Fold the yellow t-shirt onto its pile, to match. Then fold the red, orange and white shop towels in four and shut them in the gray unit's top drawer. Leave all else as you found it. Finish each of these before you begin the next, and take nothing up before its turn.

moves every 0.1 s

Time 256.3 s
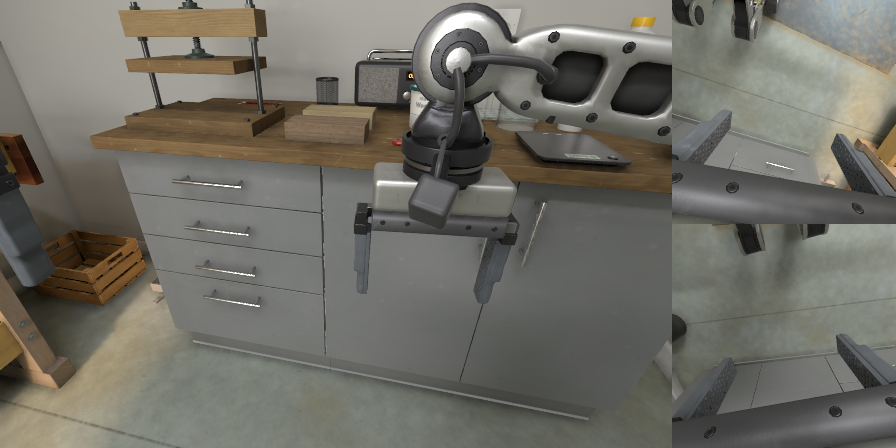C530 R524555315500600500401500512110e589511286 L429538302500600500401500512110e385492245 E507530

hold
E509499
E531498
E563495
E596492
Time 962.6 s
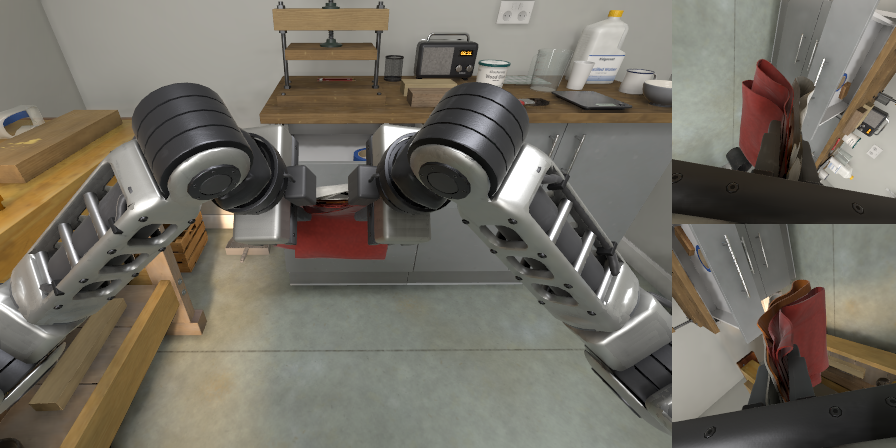C535 R510554341476567570500572431010e575567293 L492555341525567570500428570010e424564294 E500535

B569500500
B566500500
B562500501
B556500501
B549500500
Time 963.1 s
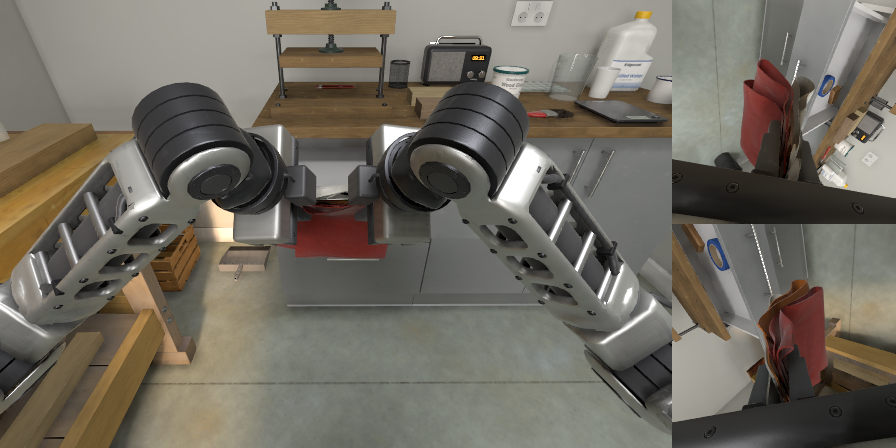C535 R510555341476568570500572430010e575567292 L492555341525568569500428570010e424564293 E500535

B541500500
B533500500
B523500500
B513500500
hold
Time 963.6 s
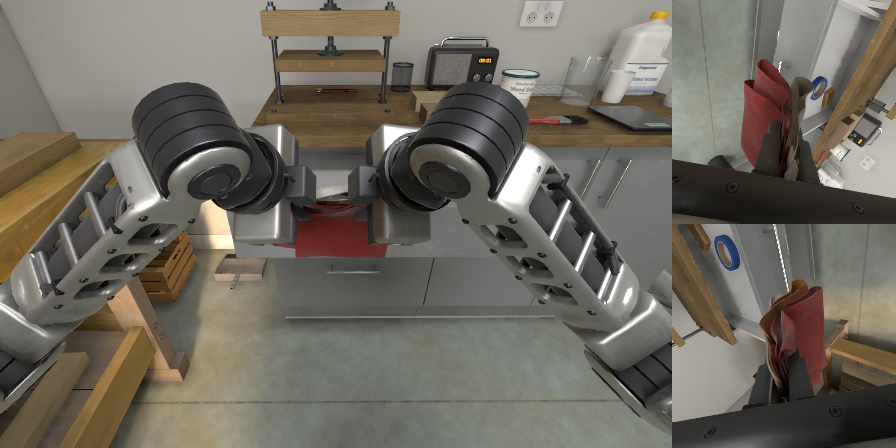C535 R510555341476568570500572430010e575567292 L492555341525568569500428570010e424564293 E500535

hold
hold
hold
hold
hold
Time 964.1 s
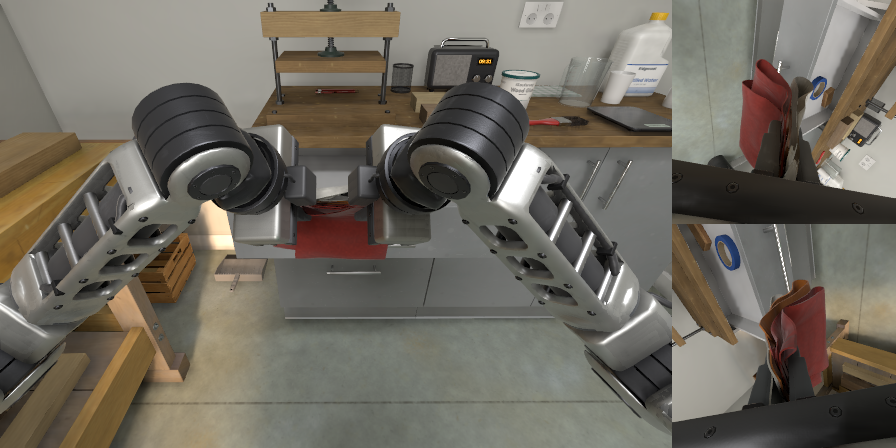C535 R510555341476567570500572431010e575567292 L492555341525567570500428570010e424564293 E500535

B502500500
B509500501
B520500501
B532500502
B542500502
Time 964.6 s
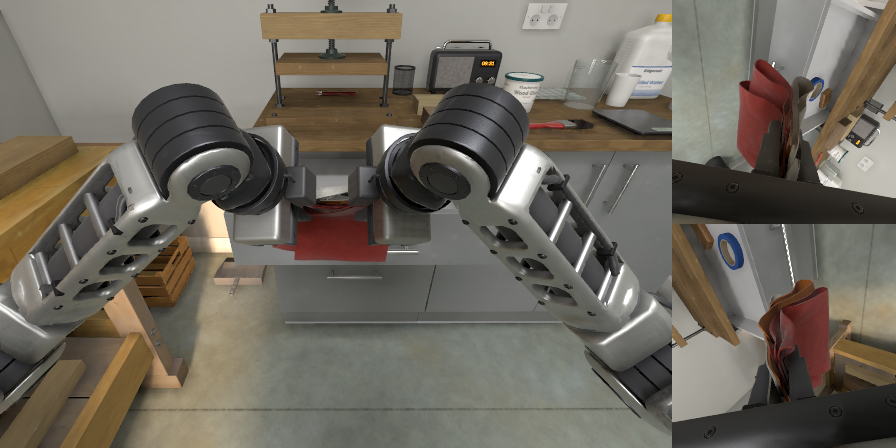C535 R510554341476567570500572431010e575567293 L492554341525567570500428569010e424564294 E500535

B551500503
B558500503
B563500504
B566500504
B567501504
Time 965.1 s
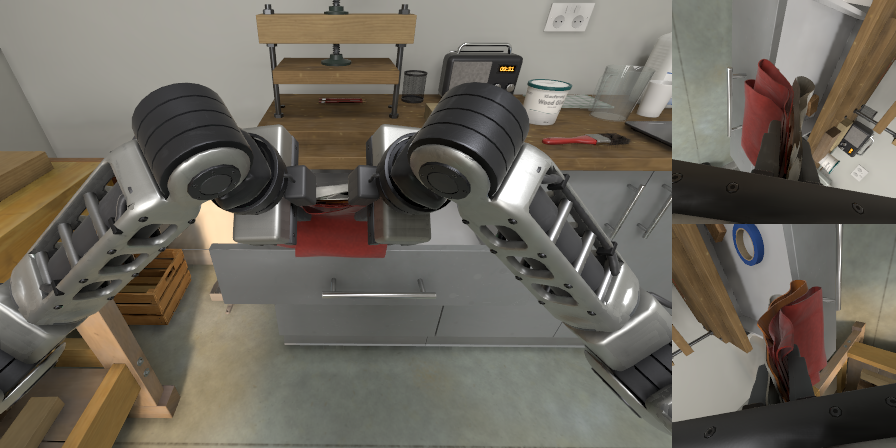C535 R510554341476567570500572431010e575567293 L492555341525567570500428570010e424564293 E500535

B567501503
B564500503
B560500503
B553500503
B545500503
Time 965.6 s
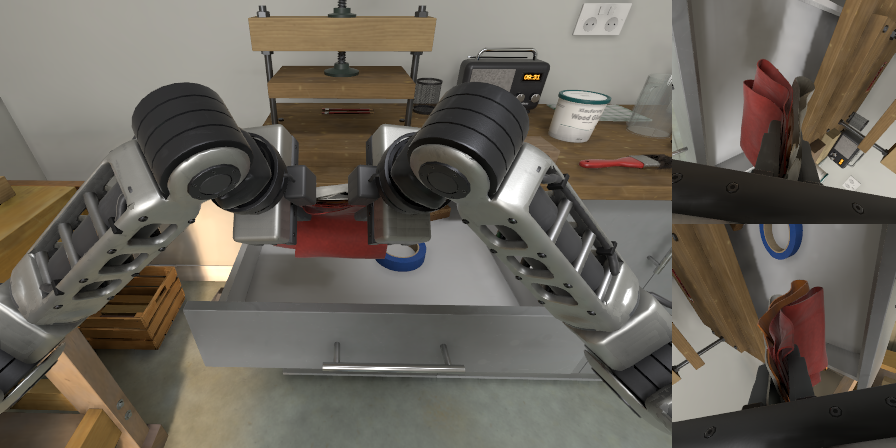C535 R510555341476568570500572430010e575567292 L492555341525568569500428570010e424564293 E500535

B536500503
B525500502
B514500501
hold
hold
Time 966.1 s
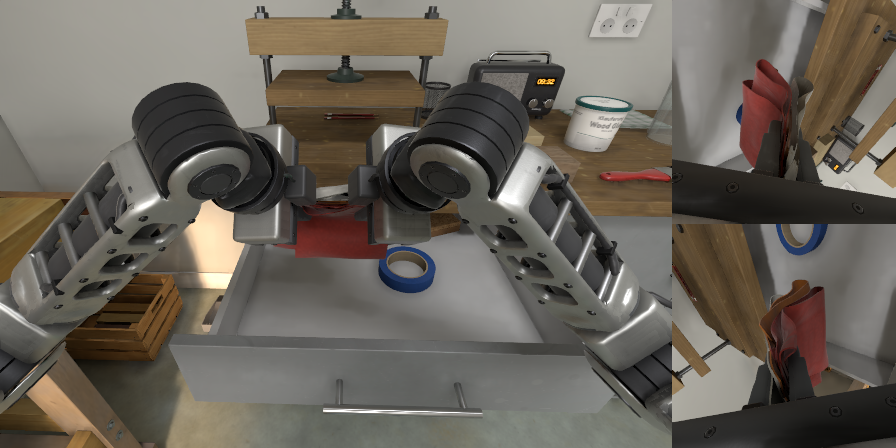C535 R510555341476568570500572430010e575567292 L492555341525568570500428570010e424564293 E500535

hold
hold
hold
hold
hold
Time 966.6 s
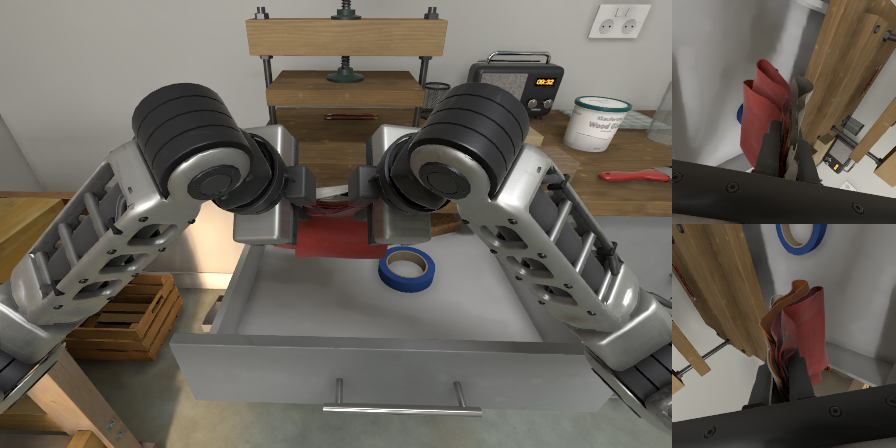C535 R510554341476567570500572431010e575567293 L492555341525567570500428570010e424564293 E500535

hold
hold
hold
hold
hold
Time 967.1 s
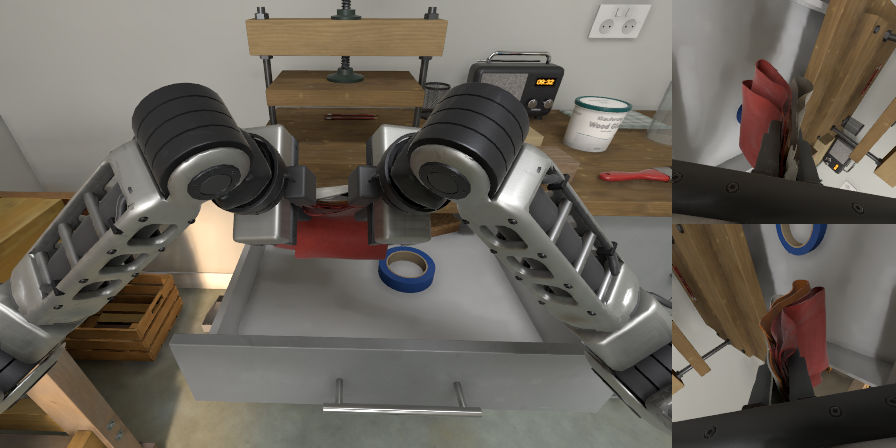C535 R510555341476567570500572431010e575567293 L492555341525567570500428570010e424564293 E500535

hold
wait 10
R500500503 L500500502
R500500506 L500500506
R500500512 L500501512
R501501517 L501501517499499500500
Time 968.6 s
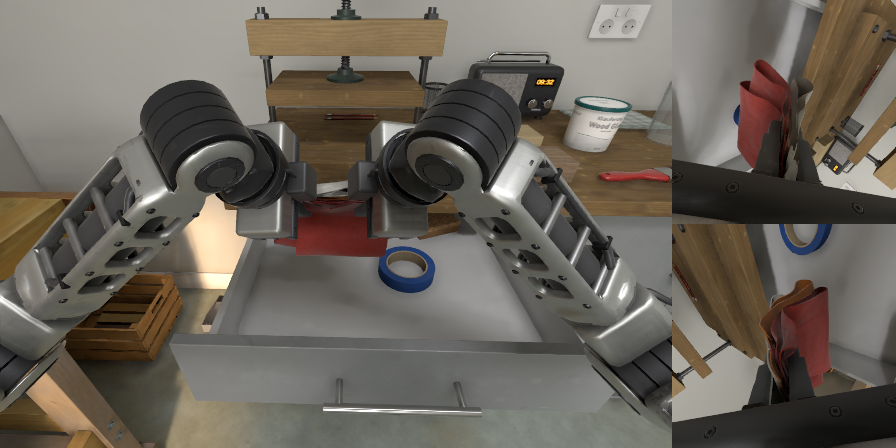C535 R510555345476568570500572430010e575566293 L492555345524568569500428570010e424564294 E500535

R501503522499499500500 L501503522
R501505526 L500504525
R500506528499499500500 L500505527500499499500
R499506527 L500506526500498499500
R500507525500499500500 L500508524499498500500
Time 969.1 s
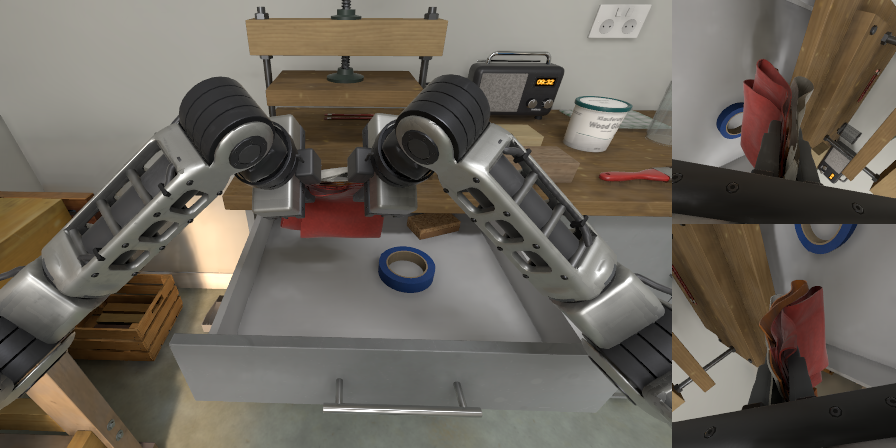C535 R511557358475569568501571429010e575564294 L492558358523568569499429570010e426562295 E500535

R500509523500498500500 L499509523
R499513523499498500500 L499512522500498500500
R498516523499498500500 L499515521500498500500
R498518522 L499519520499498499500
R499521520500498500500 L498521519499498499500
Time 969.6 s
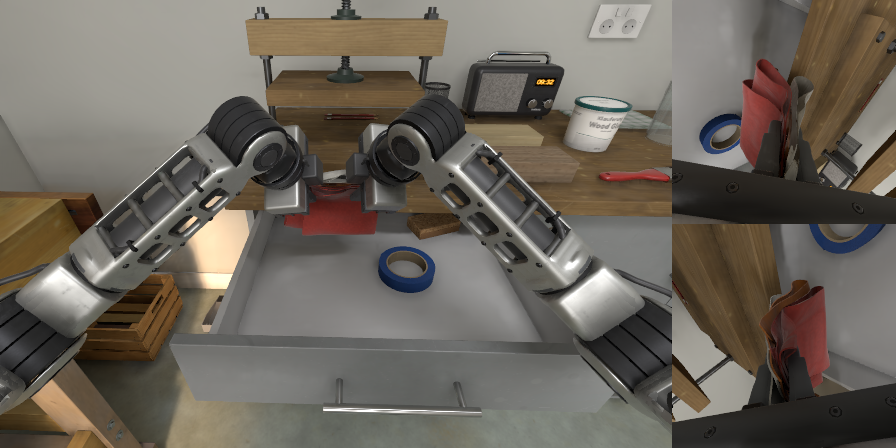C535 R510565371473569567503570429010e573564294 L491566369521569569497430571010e428563296 E500535

R499522519499497499500 L498522518499498500500
R499523518 L499523517499498500500
R499522516499499500500 L499523515
R499524514 L499523513
R499524512 L499524512499499500500
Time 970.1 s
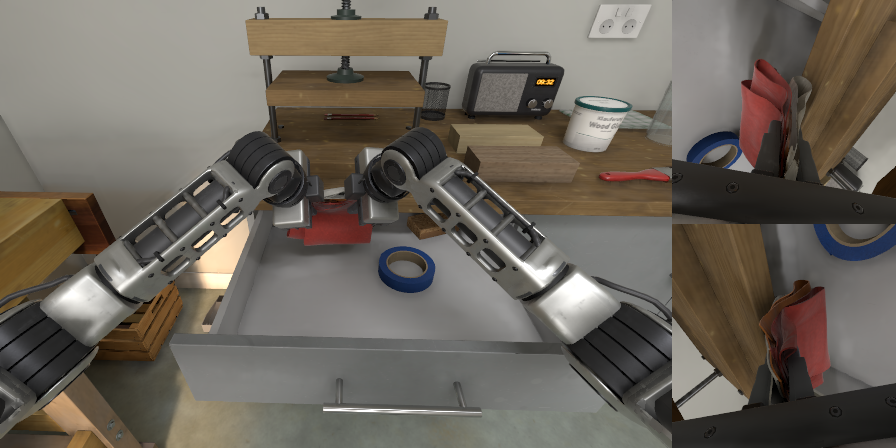C535 R509578379471570565505569428010e570566294 L491578378519570569495431572010e431566295 E500535

R499525511 L499525511
R500522509499500500500 L499522509
R500518506 L500518507
R500512504 L500512504
R500508502 L500508502499500500500
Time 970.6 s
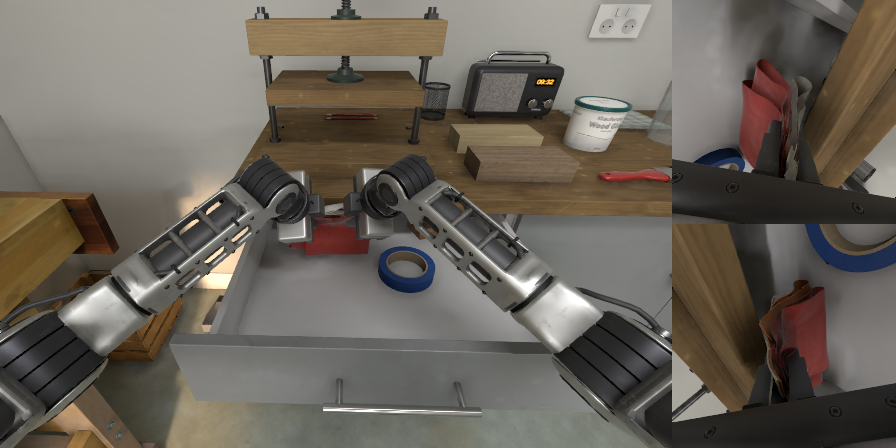C535 R509587383471570565505569427010e568569293 L491587382519571568495431572010e433568294 E500535

hold
hold
hold
hold
hold
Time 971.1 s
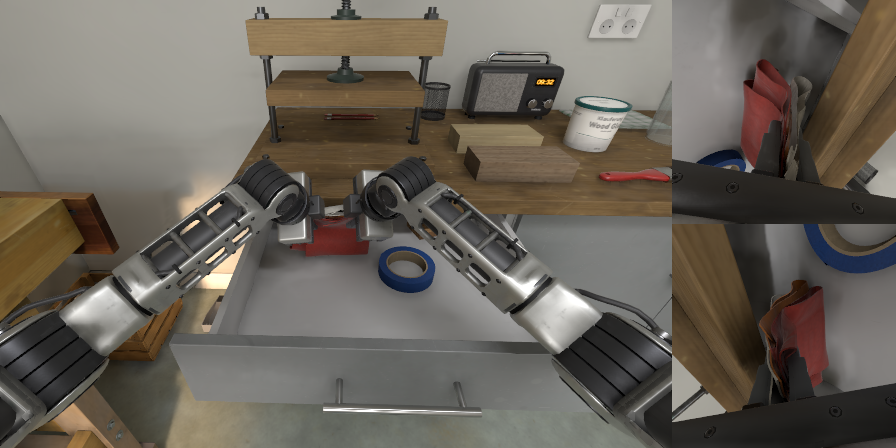C535 R509588383471571565505569427010e568569293 L491588382519571568495432573010e433568294 E500535

R500499499 L500500499
hold
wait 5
R500501499499499499500 L500501500
R500503499 L500503500
R500505500 L499506499500500499500
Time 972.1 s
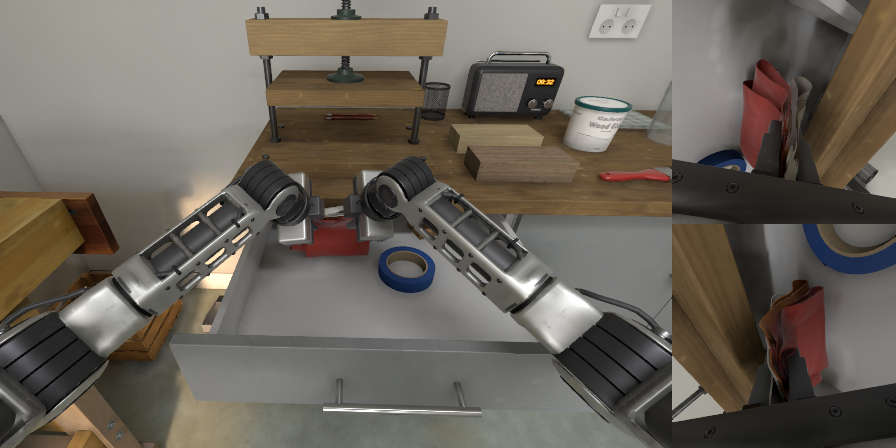C535 R509588383471571564506568427010e568569293 L491589382519571568495432573010e433568293 E500535

R500508499 L499508499
R500511498 L500510498
R500513496499500500500 L500512497499500500500
R500512493 L500512493
R501511490498499499500 L500511490498500499500
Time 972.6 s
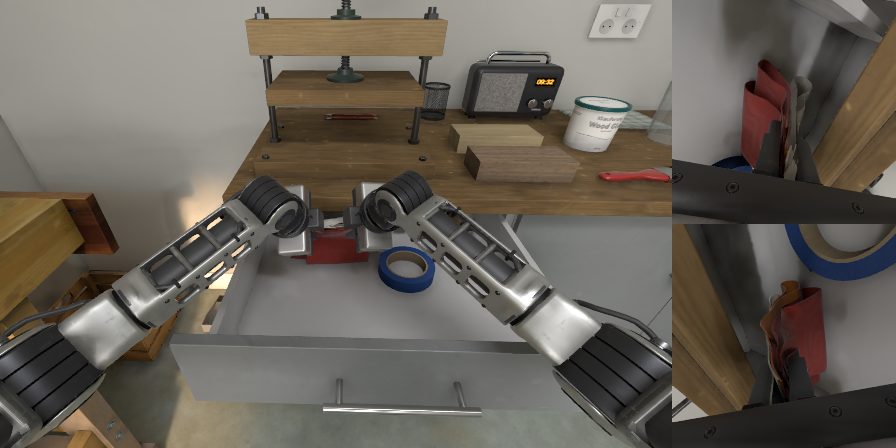C535 R509594381471572564505568426010e569572291 L491594380520571567495432573010e432571291 E500535

R501511488 L501511488
R501511489498500500500 L501511489
R501511488 L501511489499500500500
R501510488499500500500 L501510488498500500500
R501510488 L501510488
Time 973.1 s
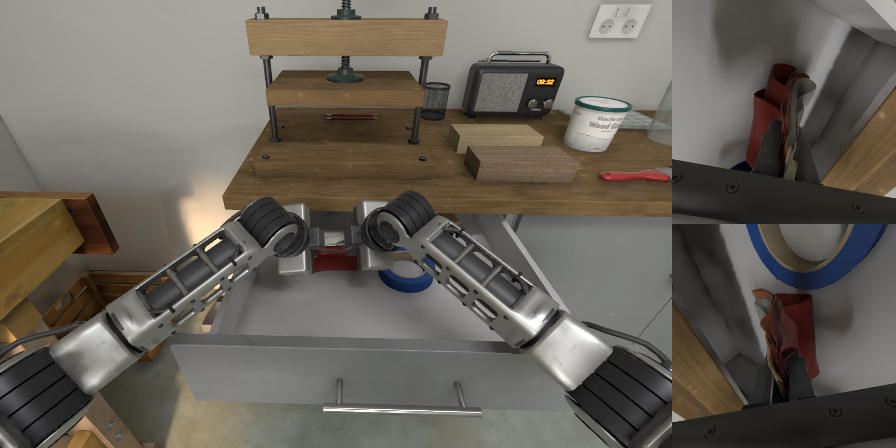C535 R510600375471573562506566425010e571576288 L491600374520573566495434575009e430575288 E500535

R501510488499500500500 L501510488
R501510488 L501510488499500500500
R501509488498499499500 L501509487
R501509487 L500509487
R501509487 L500509487499499500500
